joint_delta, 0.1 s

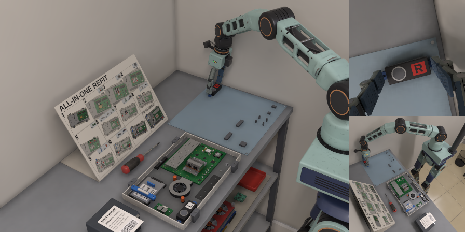R joints 29 73 -3 49 7 49 -36, 657 -344 37, 17 -3 -98, 3 -100 4, 83. Torso joints 442. Base. Camera -136 1072 1077, 47 -65 -60, -83 -56 -3

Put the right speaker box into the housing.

R510512509491505499490500 B500500500
